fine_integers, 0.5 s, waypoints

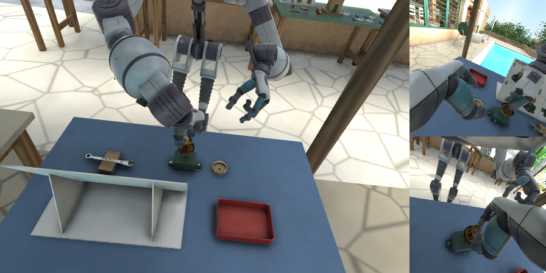R 716 173 137, 0 0 -100, -94 35 0, 8, tips 24 39 133, 26 79 136, 9 55 85. L 588 313 204, 54 -54 -64, -71 -70 -1, 36, tips 21 -19 153, 21 -97 154, 8 -54 93. Camera 1274 306 716, -71 -10 -69, -23 97 10
71566,17301,13679,17939,-25781,-6,800,2411,3870,13340,2597,7925,13569,861,5495,8488,58764,31293,20394,23876,-10035,11203,3641,2150,-1883,15303,2135,-9721,15431,813,-5407,9312

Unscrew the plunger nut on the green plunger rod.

71509,17355,13134,17941,-25782,2,747,2416,3811,13345,2627,7872,13568,861,5421,9272,58759,31287,20393,23877,-10037,11203,3646,2154,-1870,15302,2120,-9725,15426,812,-5399,9312
